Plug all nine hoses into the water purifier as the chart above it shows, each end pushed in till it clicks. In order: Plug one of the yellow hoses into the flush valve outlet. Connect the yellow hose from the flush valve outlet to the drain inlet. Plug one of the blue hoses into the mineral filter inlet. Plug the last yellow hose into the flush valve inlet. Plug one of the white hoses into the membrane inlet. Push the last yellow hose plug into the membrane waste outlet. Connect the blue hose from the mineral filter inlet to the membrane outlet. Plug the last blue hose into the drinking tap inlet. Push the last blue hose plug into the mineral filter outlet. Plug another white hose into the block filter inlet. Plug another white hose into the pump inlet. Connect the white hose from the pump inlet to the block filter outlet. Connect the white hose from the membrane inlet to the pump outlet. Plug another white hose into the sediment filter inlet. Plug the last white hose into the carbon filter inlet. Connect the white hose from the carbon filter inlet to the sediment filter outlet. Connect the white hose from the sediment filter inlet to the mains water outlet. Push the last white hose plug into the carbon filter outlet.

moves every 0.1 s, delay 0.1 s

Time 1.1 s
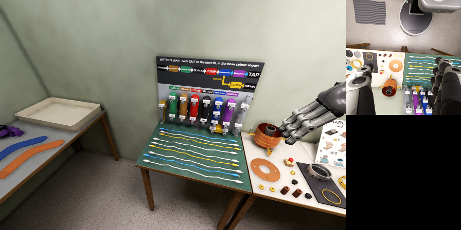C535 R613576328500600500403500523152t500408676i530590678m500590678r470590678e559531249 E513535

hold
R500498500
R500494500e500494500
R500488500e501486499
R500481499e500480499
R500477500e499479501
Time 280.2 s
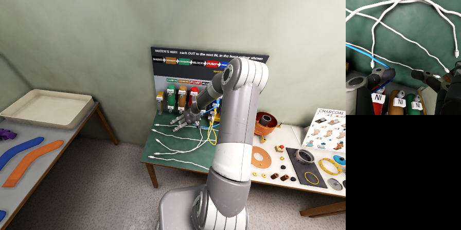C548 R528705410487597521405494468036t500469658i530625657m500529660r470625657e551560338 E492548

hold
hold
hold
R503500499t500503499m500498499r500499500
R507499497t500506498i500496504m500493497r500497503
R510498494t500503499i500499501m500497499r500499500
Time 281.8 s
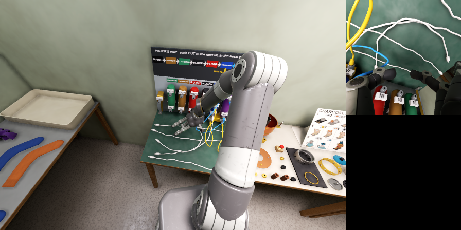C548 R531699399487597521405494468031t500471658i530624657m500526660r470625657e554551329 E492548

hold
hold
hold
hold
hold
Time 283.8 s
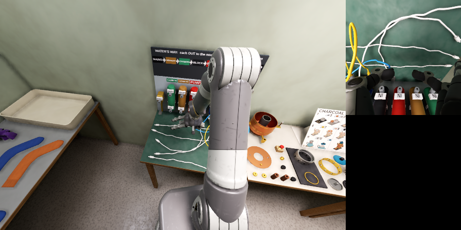C548 R531697398499596526401495514040t500467658i530624657m500531660r470625657e534547327 E492548

R499499499501518499500
R499499498500517499500
R500499498500517499500e467504497
R499499499501517499500
R498499499501517499500
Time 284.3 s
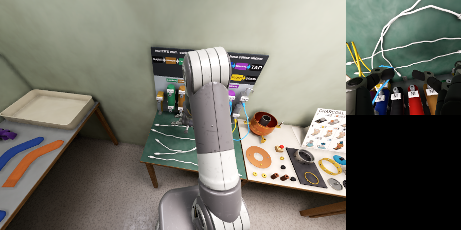C548 R531696397510596526412496546040t500467658i530624657m500531660r470625657e517547325 E492548

R499499499501517498500
R500499499501518498500
R499499500501517499500
R499499500501513499500
R500499499500508499500
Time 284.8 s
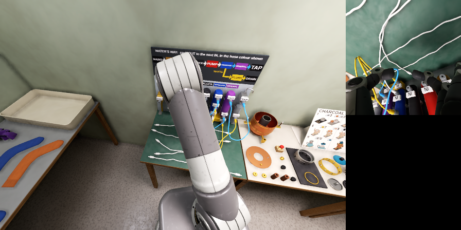C548 R531696396519595523432496573040t500467658i530624657m500531660r470625657e503551323 E492548

R500499500500504500500
R501500500
hold
hold
hold
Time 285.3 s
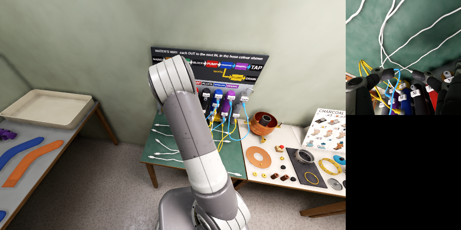C548 R530696396522595522438496578040t500467658i530624657m500531660r470625657e500552323 E492548

R503505501500502500500
R507510502500503500500
R510515504500504500500
R512516505500505500500
R513517505500505500500
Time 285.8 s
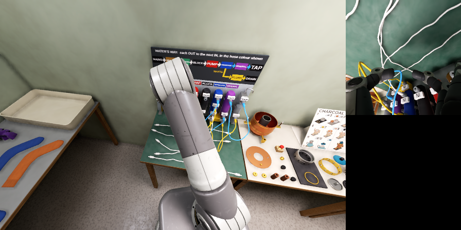C548 R534701397523595520442497582040t500467658i530624657m500531660r470625657e500555326 E492548

R514516506500504500500
R517512507500503500500
R519507508501502500500
R520505508
R520505508500501500500
